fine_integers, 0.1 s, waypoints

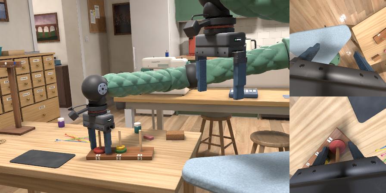R 994 -416 28, 0 0 -100, 41 -91 0, 66. L 824 -11 266, 0 0 -100, 0 -100 0, 110. Camera 1224 469 380, -41 -89 -20, -90 43 -5
99449,-41631,2837,-30713,-6502,58,6561,82395,-1082,26600,-31389,-8,19,11000

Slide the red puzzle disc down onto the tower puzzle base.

99448,-41599,8826,-30728,-6513,15,6561,82338,-1045,26659,-31402,-9,0,11000
